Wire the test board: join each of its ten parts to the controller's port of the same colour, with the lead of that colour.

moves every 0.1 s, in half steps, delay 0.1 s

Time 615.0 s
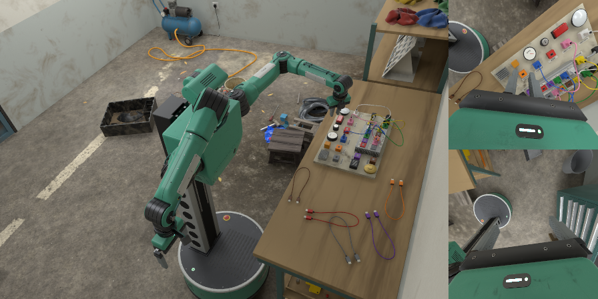C543 R424769414500600500451500413110e463678491 L604815630494598520596500527024e542762688

hold
hold
hold
hold
hold
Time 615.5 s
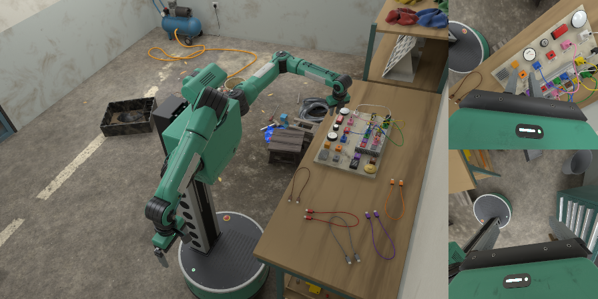C543 R423769415500600500451500413110e464678490 L604815631494598520596500527024e543762688

hold
hold
hold
hold
L487498482478520495500
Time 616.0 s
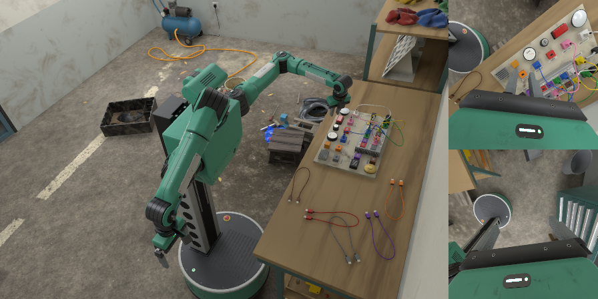C543 R423769415500600500451500413110e464678490 L604815631494598520596500527024e543762687

L475500466456538492503
L466500461446546493500
L462500454445546497500
L452504432452546501500
L440510407460542504500
